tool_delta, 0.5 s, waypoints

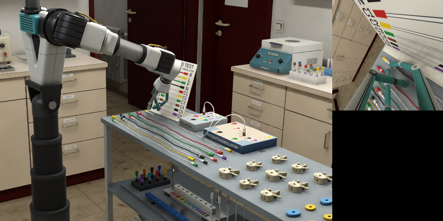R -63 718 2493, -34 79 51, 44 61 -66, 40, tips 0 53 154, 11 7 199, -12 7 199. Base. Camera 763, 0 28 96, 100 -2 0

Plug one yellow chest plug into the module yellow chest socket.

R501501543501500501500i501501500m500500500 B500500500
